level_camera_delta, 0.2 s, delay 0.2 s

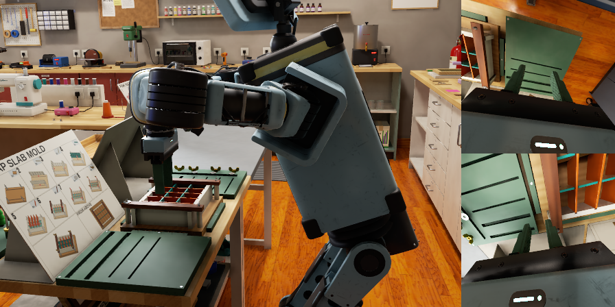R -220 453 1555, -1 100 0, -19 0 -98, 29. L -165 371 1102, 0 100 0, -19 0 -98, 50. Base. Camera 555, -1 26 97, 100 2 0

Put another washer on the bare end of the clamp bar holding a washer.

R530500593500500499500 L500500500500500500500
